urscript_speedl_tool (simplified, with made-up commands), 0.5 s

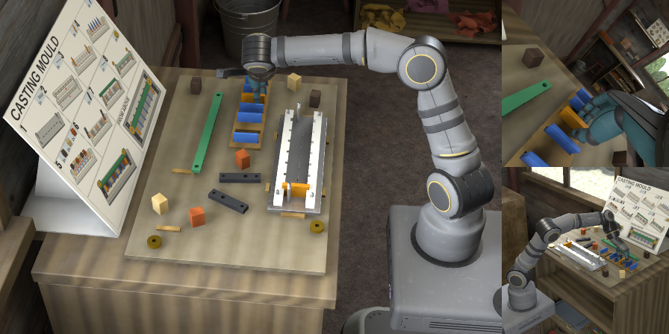R 7 1068 1359, 0 100 0, 12 0 99, 17, tips 12 24 105, 20 54 105, 5 54 105. Base. Camera 1112, -1 69 73, 100 1 0

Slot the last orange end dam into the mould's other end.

speedl(in_tool([0.000, 0.000, 0.000, 0.00, 0.00, 0.00]), a=5)
rq_move(243)
set_thumb([0.002, 0.014, -0.002])
set_index([-0.002, -0.017, 0.000])
set_middle([0.000, -0.011, 0.000])
set_base([0.000, 0.000, 0.000])
